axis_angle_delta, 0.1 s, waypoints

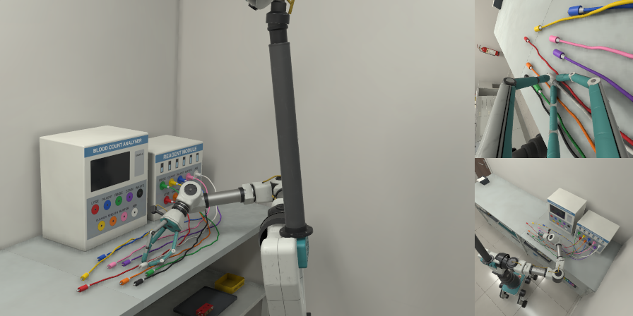R 518 -232 916, 30 73 -61, -24 -57 -79, 18, tips 0 -17 199, 13 4 198, -14 7 199. Base. Camera -3 1280 1660, 15 -96 -23, -98 -17 6

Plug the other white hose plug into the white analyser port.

position: 0.1 0.3 -0.2; rotation: -0.81 -0.56 -0.16 0.5; gripper: 1.5; thumb: 0.0 0.3 -0.1; index: -0.3 0.2 0.0; middle: 0.2 0.0 -0.1
base: 0.0 0.0 0.0
